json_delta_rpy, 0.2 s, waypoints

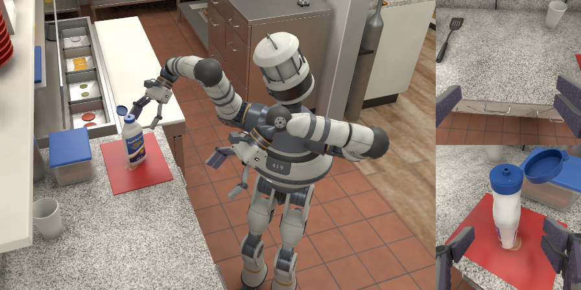R 194 -495 1070, 72 -19 -66, -26 -97 -1, 93. L 452 -52 1184, 54 -47 -70, -66 -75 0, 120. Camera 1173 303 1981, -69 -34 -64, -45 89 0

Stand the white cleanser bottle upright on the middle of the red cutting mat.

{"right": {"position": {"x": -50.9, "y": 13.2, "z": 34.8}, "rotation": {"roll": 0.1, "pitch": 0.0, "yaw": 0.4}, "grip": 1.00}, "left": {"position": {"x": -0.2, "y": 0.5, "z": -0.2}, "rotation": {"roll": 0.0, "pitch": -0.1, "yaw": 0.1}}}
